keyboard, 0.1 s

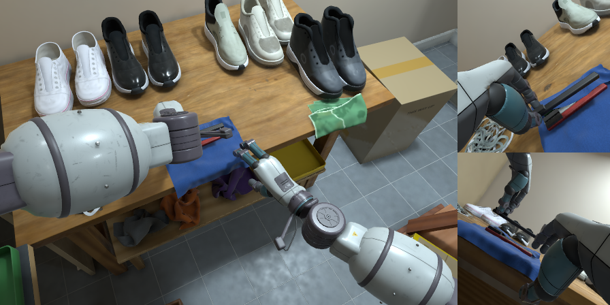R 60 724 438, -45 65 61, -38 -76 53, 79, tips 21 8 153, 30 107 155, 6 108 154. L -132 646 478, -12 98 14, 36 17 -92, 6, tips 22 -45 153, 30 -72 154, 6 -71 154. Base. Camera 1495, 1 83 56, 100 -1 0

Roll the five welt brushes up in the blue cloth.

R> a2 r7 k1 l1 x1 L> a6 r1 s4 x6
